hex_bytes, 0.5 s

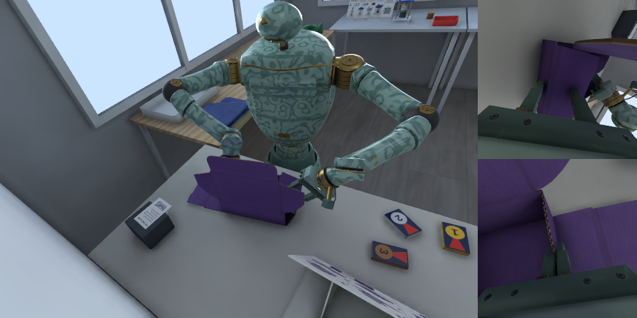R -147 703 617, -18 86 -47, -94 -1 34, 3. L 92 644 532, -66 71 25, -66 -70 26, 50. Base. Camera 1508, -10 65 75, 99 15 0

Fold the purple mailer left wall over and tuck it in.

7F68078018537F9846FFF7FB8F58E4BC68068098BA800800800
